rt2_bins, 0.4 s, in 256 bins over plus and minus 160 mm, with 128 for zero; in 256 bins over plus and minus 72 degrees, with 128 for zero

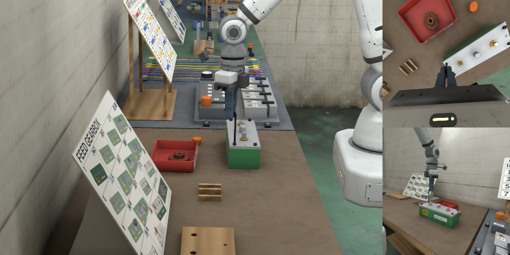R 464 32 155, 0 0 -100, -41 -91 0, 4. Base. Camera 408 1660 672, 9 -94 -33, -99 -10 1

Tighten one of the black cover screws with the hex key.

0 124 124 128 128 127 79 254 128 128 128
